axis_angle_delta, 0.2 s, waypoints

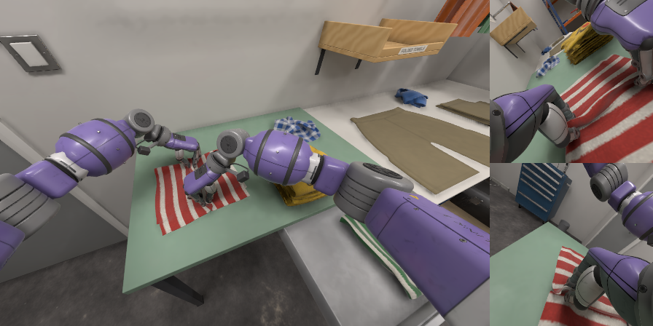R 453 129 816, -1 5 -100, -31 95 5, 0, tips 12 31 123, 21 44 123, 4 46 124, -13 47 122. L 618 191 816, 2 -4 -100, -38 92 -5, 0, tips 15 -30 123, 21 -46 124, 5 -45 124, -12 -47 121. Base. Head 0 45. Camera 184 0 1251, 71 0 -71, 0 -100 0

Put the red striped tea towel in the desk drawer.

right position: 0.0 -0.1 -0.5; rotation: -0.86 0.42 0.29 0.5; thumb: 0.7 3.3 -1.4; index: -0.3 -1.6 -0.8; middle: 0.1 -0.8 -0.5; ring: 0.0 0.0 0.0
left position: 0.0 0.0 -0.3; rotation: -0.68 0.71 -0.15 0.2; gripper: 0.0; thumb: 0.3 -3.1 -1.3; index: -0.3 1.8 -1.0; middle: -0.1 0.8 -0.5; ring: 0.0 0.0 0.0
base: 0.0 0.0 0.0
